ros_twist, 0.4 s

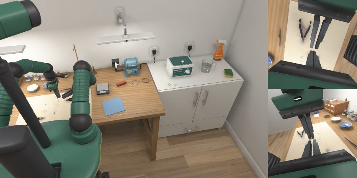R 541 -3 112, 0 88 -47, 100 0 0, 8. L 541 36 121, 1 0 -100, -100 0 -1, 1. Base. Camera -584 -385 1103, 74 -11 -66, -16 -99 -3

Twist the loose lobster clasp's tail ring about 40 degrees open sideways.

right_twist: {linear: {x: 0.000, y: 0.000, z: 0.000}, angular: {x: 0.00, y: 0.00, z: 0.00}}
right_gripper: {position: 0.009}
left_twist: {linear: {x: 0.000, y: 0.000, z: 0.000}, angular: {x: 0.00, y: 0.00, z: 0.00}}
left_gripper: {position: 0.000}
cmd_vel: {linear: {x: 0.000, y: 0.000}, angular: {z: 0.000}}
